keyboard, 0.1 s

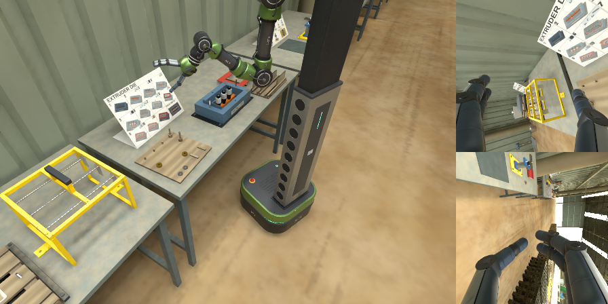R 764 601 1947, 48 34 81, 18 -94 30, 12, tips 0 -15 146, 12 14 147, -12 14 146. L -287 599 1141, -91 34 -25, 33 94 9, 126, tips 0 75 145, 12 -74 147, -12 -74 147. Base. Camera 1846, 1 68 73, 100 -1 0

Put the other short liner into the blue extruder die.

R> x1 B 16 -21 0.0
